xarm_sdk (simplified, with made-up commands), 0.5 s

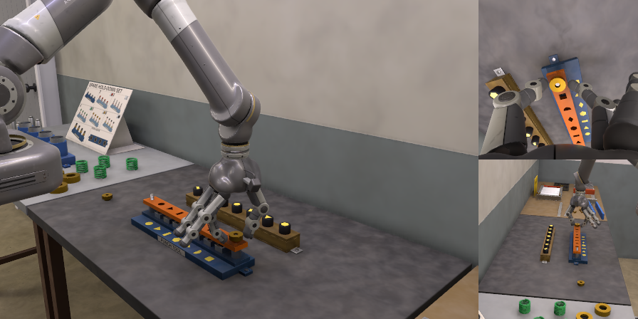R 455 -251 941, -1 0 -100, -93 37 1, 37, tips 0 -31 176, 30 125 157, 0 29 178, -30 121 161. Camera -182 -915 1382, 67 69 -29, 71 -70 0
arm.set_servo_cartesian([455.3, -250.8, 941.2, 179.6, -0.3, -111.7])
arm.set_gripper_position(206)
arm.move_thumb(0.0, -31.4, 176.2)
arm.move_index(30.3, 124.9, 156.7)
arm.move_middle(0.0, 28.8, 178.3)
arm.move_ring(-30.3, 120.5, 160.7)

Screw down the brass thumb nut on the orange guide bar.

arm.set_servo_cartesian([455.2, -251.4, 941.3, 179.9, 0.0, -50.0])
arm.set_gripper_position(204)
arm.move_thumb(0.0, -31.5, 176.1)
arm.move_index(30.3, 124.7, 156.8)
arm.move_middle(0.0, 28.9, 178.2)
arm.move_ring(-30.3, 122.1, 158.9)
